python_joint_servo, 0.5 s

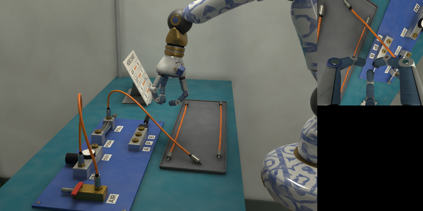R joints 12 17 1 100 14 57 -11, 529 -38 129, 15 18 -97, 98 -14 13, 24, tips 0 -20 133, 18 10 132, -17 10 133. Torso joints 434. Base. Camera 385 995 497, 15 -93 -34, -99 -15 0
arm.servo_j([0.205, 0.295, 0.016, 1.741, 0.243, 1.001, -0.186])
arm.gripper.move(0.024)
arm.move_thumb(0.000, -0.020, 0.133)
arm.move_index(0.018, 0.010, 0.132)
arm.move_middle(-0.017, 0.010, 0.133)
torso.move(0.434)
base.move(0.000, 0.000, 0.000)

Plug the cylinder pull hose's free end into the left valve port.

arm.servo_j([0.078, 0.383, -0.003, 1.643, 0.197, 1.264, 0.219])
arm.gripper.move(0.025)
arm.move_middle(-0.017, 0.011, 0.133)
